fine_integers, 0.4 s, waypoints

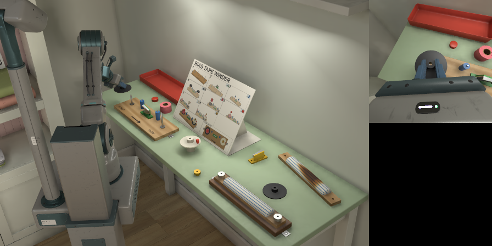R 737 1 119, 59 -38 -72, -54 -84 1, 22. Base. Camera -1304 -386 1141, 85 4 -53, 0 -100 -6
73665,123,11920,26166,-7577,10620,2161,0,0,0

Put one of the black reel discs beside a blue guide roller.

71543,-3515,10996,26161,-7599,10589,1252,-2,0,4
